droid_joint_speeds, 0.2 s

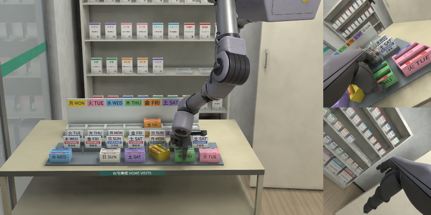R joints 65 13 7 124 25 -123, 768 -443 308, 25 -39 -89, 82 -40 41, 96, tips 15 -12 123, 26 105 124, 5 106 125, -16 106 122, -40 102 103. L joints -40 16 97 74 -24 -77, 178 266 44, 16 -10 -98, -85 49 -19, 51, tips 15 -14 125, 23 -80 126, 5 -80 125, -11 -40 64, -27 -37 58. Torso joints 805. Base. Camera -1065 1106 700, 82 -49 -30, -51 -86 0

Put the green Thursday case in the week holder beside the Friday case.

[-0.01, 0.00, 0.02, 0.02, 0.00, -0.02, 0.00, 0.000, 0.000, 0.000, 0.000, 0.000, 0.000, 0.000, 0.000, 0.000, 0.000, 0.000, 0.000, 0.000, 0.000, 0.000, -0.20, 0.00, 0.55, -0.80, -0.08, 0.86, 0.62, 0.000, -0.008, -0.004, -0.002, 0.010, -0.002, 0.000, 0.005, 0.000, 0.000, 0.000, -0.007, 0.000, 0.000, -0.005, 0.000, 0.000, 0.000, 0.00]
